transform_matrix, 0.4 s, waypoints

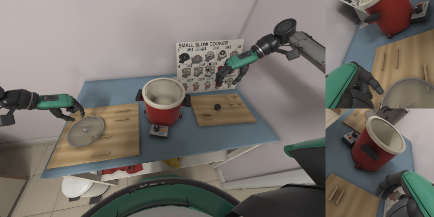R 459 -377 196, 0 0 -100, 18 98 0, 51, tips 15 14 124, 23 79 125, 6 79 125, -10 40 66, -21 39 60. L 423 312 117, 2 -2 -100, -49 87 -3, 12, tips 15 -27 124, 15 -66 125, 6 -44 74, -10 -40 66, -21 -39 60. Base. Head -9 48. Camera 101 -13 515, 61 -10 -78, -16 -99 1
right matrix: -0.983 0.183 -0.002 0.459 0.183 0.983 -0.002 -0.377 0.001 -0.003 -1.000 0.196; gripper: 0.051; thumb: 0.015 0.014 0.124; index: 0.023 0.079 0.125; middle: 0.006 0.079 0.125; ring: -0.010 0.040 0.066; little: -0.021 0.039 0.060
left matrix: -0.869 -0.495 0.018 0.423 -0.495 0.869 -0.020 0.312 -0.005 -0.026 -1.000 0.117; gripper: 0.012; thumb: 0.015 -0.027 0.124; index: 0.015 -0.066 0.125; middle: 0.006 -0.044 0.074; ring: -0.010 -0.040 0.066; little: -0.021 -0.039 0.060
base: 0.000 0.000 0.000
head: -0.158 0.846

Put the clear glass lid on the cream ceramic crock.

right matrix: -0.983 0.183 -0.002 0.458 0.183 0.983 -0.002 -0.394 0.001 -0.003 -1.000 0.101; gripper: 0.050; thumb: 0.015 0.015 0.124; index: 0.024 0.078 0.125; little: -0.021 0.039 0.059
left matrix: -0.869 -0.495 0.012 0.423 -0.495 0.869 0.000 0.323 -0.011 -0.006 -1.000 0.111; thumb: 0.015 -0.028 0.124; middle: 0.006 -0.043 0.075
